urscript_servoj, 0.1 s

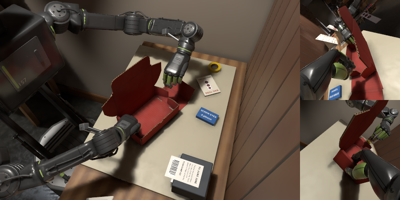R joints 66 19 -69 82 97 -63 -44, 466 64 49, -4 17 -99, -10 98 17, 2, tips 18 43 123, 22 63 125, 5 58 124, -10 43 56, -22 42 51. L joints 57 48 -34 69 108 -96 -72, 509 297 119, 1 -24 -97, -4 97 -24, 0, tips 16 -48 120, 26 -50 125, 5 -46 123, -10 -42 57, -22 -41 52. Torso joints 355. Base. Camera 809 -256 895, -34 47 -81, 84 54 -3
servoj([1.1457, 0.3314, -1.2110, 1.4273, 1.6977, -1.0958, -0.7758]) # right
rq_move(249) # right
set_thumb([0.018, 0.043, 0.123]) # right
set_index([0.022, 0.063, 0.125]) # right
set_middle([0.005, 0.058, 0.124]) # right
set_ring([-0.010, 0.043, 0.056]) # right
set_little([-0.022, 0.042, 0.051]) # right
servoj([0.9939, 0.8400, -0.5876, 1.1964, 1.8849, -1.6809, -1.2586]) # left
rq_move(255) # left
set_thumb([0.016, -0.048, 0.120]) # left
set_index([0.026, -0.050, 0.125]) # left
set_middle([0.005, -0.046, 0.123]) # left
set_ring([-0.010, -0.042, 0.057]) # left
set_little([-0.022, -0.041, 0.052]) # left
set_torso([0.355])
set_base([0.000, 0.000, 0.0000])

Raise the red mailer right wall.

servoj([1.1469, 0.3313, -1.2084, 1.4223, 1.7041, -1.1020, -0.7840]) # right
rq_move(255) # right
set_thumb([0.021, 0.077, 0.102]) # right
set_index([0.020, 0.043, 0.117]) # right
set_middle([0.005, 0.043, 0.115]) # right
set_ring([-0.010, 0.043, 0.057]) # right
servoj([0.9934, 0.8397, -0.5876, 1.1954, 1.8848, -1.6807, -1.2599]) # left
set_thumb([0.013, -0.043, 0.121]) # left
set_middle([0.005, -0.050, 0.125]) # left
set_ring([-0.010, -0.041, 0.060]) # left
set_little([-0.021, -0.041, 0.054]) # left
set_base([0.000, 0.000, -0.0003])
